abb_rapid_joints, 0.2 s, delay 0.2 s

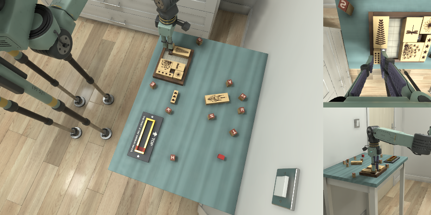R joints -70 98 81 116 79 94 -28, 650 83 62, 0 0 -100, -33 -94 0, 17. Torso joints 621. Base. Camera 656 -459 832, -5 30 -95, 100 -1 -6
MoveAbsJ [-69.9,97.7,81.1,116.1,79.1,94.4,-28.0], vmax, fine, tool0;
g_MoveTo 17.0;
Set_torso [620.7];
Set_base [0.0,0.0,0.0];

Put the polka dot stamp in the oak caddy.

MoveAbsJ [-70.0,96.4,81.7,116.5,80.6,94.5,-28.2], vmax, fine, tool0;
g_MoveTo 9.0;
